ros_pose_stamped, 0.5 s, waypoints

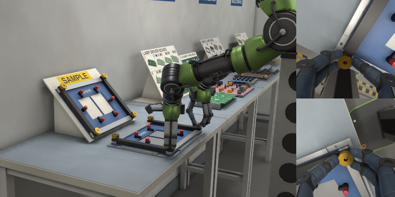R 254 -117 40, -1 1 -100, -95 30 1, 16, tips 0 -18 145, 12 16 146, -12 14 146. L 254 160 40, 0 1 -100, 40 -92 -1, 15, tips 0 18 145, 12 -13 146, -12 -16 146. Base. Camera -227 1308 468, 43 -88 -22, -89 -45 3
right_pose: {position: {x: 0.2537, y: -0.1166, z: 0.0403}, orientation: {x: 0.591, y: -0.806, z: -0.004, w: 0.001}}
right_gripper: {position: 0.0163}
right_thumb: {thumb_x: 0.0000, thumb_y: -0.0184, thumb_z: 0.1452}
right_index: {index_x: 0.0115, index_y: 0.0164, index_z: 0.1464}
right_middle: {middle_x: -0.0115, middle_y: 0.0135, middle_z: 0.1463}
left_pose: {position: {x: 0.2539, y: 0.1595, z: 0.0397}, orientation: {x: -0.979, y: -0.205, z: -0.002, w: 0.005}}
left_gripper: {position: 0.0152}
left_thumb: {thumb_x: 0.0000, thumb_y: 0.0177, thumb_z: 0.1448}
left_index: {index_x: 0.0115, index_y: -0.0133, index_z: 0.1462}
left_middle: {middle_x: -0.0115, middle_y: -0.0158, middle_z: 0.1460}
base: {forward: 0.0000, left: 0.0000, turn_left: 0.000}

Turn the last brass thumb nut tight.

right_pose: {position: {x: 0.2530, y: -0.1172, z: 0.0411}, orientation: {x: 0.002, y: -1.000, z: -0.018, w: 0.001}}
right_gripper: {position: 0.0011}
right_thumb: {thumb_x: 0.0000, thumb_y: -0.0060, thumb_z: 0.1411}
right_index: {index_x: 0.0115, index_y: 0.0065, index_z: 0.1438}
right_middle: {middle_x: -0.0115, middle_y: 0.0055, middle_z: 0.1434}
left_pose: {position: {x: 0.2536, y: 0.1598, z: 0.0402}, orientation: {x: -0.912, y: 0.410, z: -0.007, w: 0.013}}
left_gripper: {position: 0.0002}
left_thumb: {thumb_x: 0.0000, thumb_y: 0.0024, thumb_z: 0.1383}
left_index: {index_x: 0.0115, index_y: -0.0040, index_z: 0.1425}
left_middle: {middle_x: -0.0115, middle_y: -0.0047, middle_z: 0.1421}
base: {forward: -0.0001, left: 0.0000, turn_left: 0.000}
